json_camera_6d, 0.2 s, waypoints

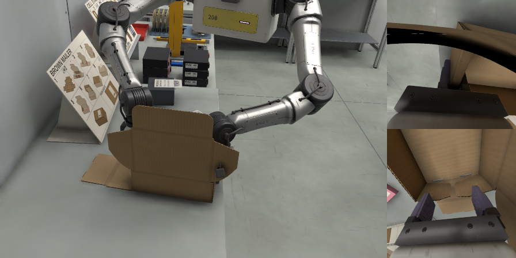R -167 69 1140, -5 85 53, -17 51 -84, 80. L 65 144 1137, -5 85 53, -98 -13 12, 9. Base. Camera 762, 5 -84 -53
{"right": {"position": [-0.167, 0.069, 1.140], "rotation": [0.983, 0.136, -0.121, -0.175, 0.513, -0.841], "gripper": 0.080}, "left": {"position": [0.065, 0.144, 1.137], "rotation": [-0.170, 0.518, -0.838, -0.984, -0.129, 0.120], "gripper": 0.009}, "base": [0.000, 0.000, 0.000]}

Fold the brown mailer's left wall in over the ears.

{"right": {"position": [-0.167, 0.075, 1.148], "rotation": [0.984, 0.129, -0.123, -0.173, 0.507, -0.844], "gripper": 0.080}, "left": {"position": [0.062, 0.158, 1.151], "rotation": [-0.170, 0.520, -0.837, -0.985, -0.126, 0.121], "gripper": 0.014}, "base": [0.000, 0.000, 0.000]}
